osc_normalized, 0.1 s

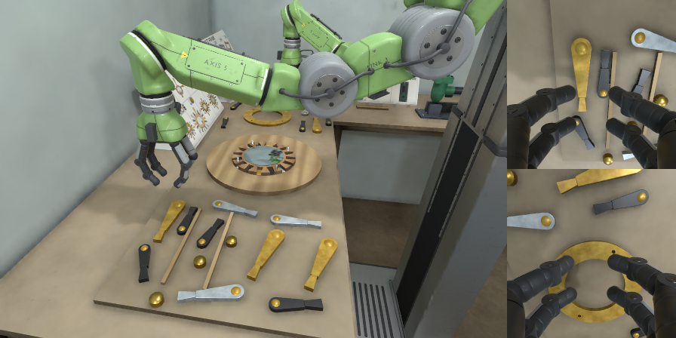R 417 -391 950, 0 0 -100, 21 98 0, 32, tips 18 -24 146, 18 24 146, -18 24 146, -18 -24 146. L 609 280 950, 0 0 -100, -100 -1 0, 31, tips 18 24 147, 18 -23 146, -18 -23 146, -18 24 146. Base. Camera 329 789 1304, 16 -84 -52, -98 -19 0

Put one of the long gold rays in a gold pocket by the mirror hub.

[0.000, 0.000, 0.000, 0.000, 0.000, 0.000, 0.49, 0.000, 0.000, 0.000, 0.000, 0.000, 0.000, 0.000, 0.000, 0.000, 0.000, 0.000, 0.000, 0.000, 0.000, 0.000, 0.000, 0.000, 0.000, 0.51, 0.000, 0.000, 0.000, 0.000, 0.000, 0.000, 0.000, 0.000, 0.000, 0.000, 0.000, 0.000, 0.054, 0.003, 0.007]
